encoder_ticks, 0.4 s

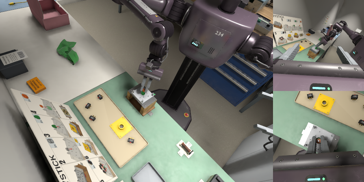R joints 110 48 -104 129 -71 -14 -24, 459 -123 127, 44 12 -89, 25 -97 0, 12. L joints -15 73 39 107 -56 64 -104, 432 287 344, 20 -98 -7, -94 -21 28, 110. Torso joints 687. Base. Camera 927 40 756, -55 -24 -80, -56 81 15
3300,2594,870,3521,1236,1890,1771,12,1883,2881,2490,3261,1410,2775,868,110,687,0,0,2048

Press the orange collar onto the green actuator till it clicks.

3301,2594,870,3520,1235,1892,1770,27,1883,2881,2490,3261,1410,2775,868,110,687,0,0,2048
